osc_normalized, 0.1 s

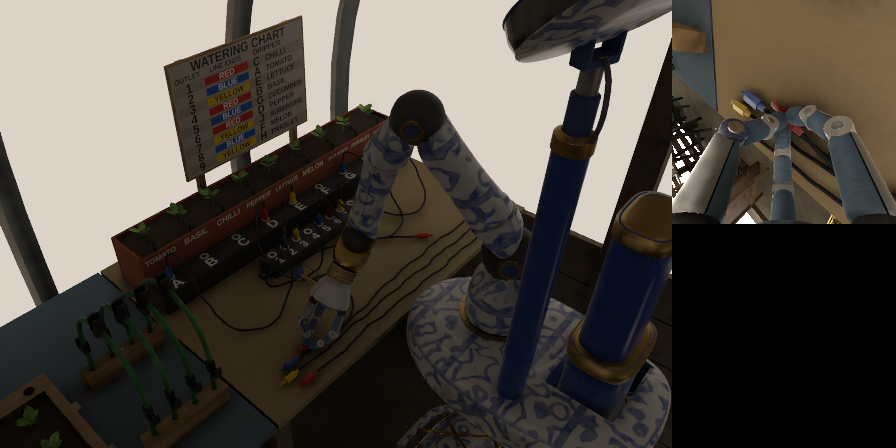R 341 288 22, 1 63 -77, -30 -73 -61, 3, tips 0 -4 145, 10 5 146, -12 5 146. Base. Camera -322 887 1037, 55 -57 -62, -73 -68 -1

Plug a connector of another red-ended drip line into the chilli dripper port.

[0.000, 0.001, 0.040, 0.000, 0.000, 0.000, 1.00, 0.000, 0.006, -0.004, -0.007, -0.001, -0.005, 0.007, -0.002, 0.001, 0.000, 0.000, 0.000]
